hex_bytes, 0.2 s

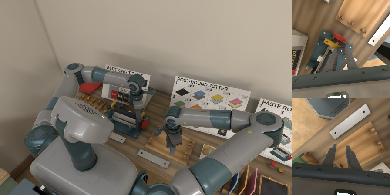R 108 908 572, 0 100 0, -30 0 95, 34. L -63 873 760, 0 100 0, 19 0 -98, 25. Base. Camera 992, -1 68 73, 100 2 0

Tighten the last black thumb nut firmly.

800800800800800800BB48017FF8007E17EED33DFA800800800
